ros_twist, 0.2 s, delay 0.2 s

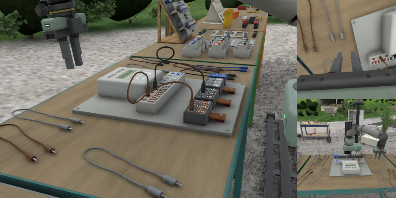R 675 229 971, -14 -2 -99, -20 -98 5, 21. Base. Camera 205 916 1170, 33 -88 -35, -94 -35 -1

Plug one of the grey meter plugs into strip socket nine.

twist: {linear: {x: 0.032, y: 0.016, z: -0.193}, angular: {x: 0.05, y: 0.05, z: 0.06}}
gripper: {position: 0.022}
cmd_vel: {linear: {x: 0.000, y: 0.000}, angular: {z: 0.00}}
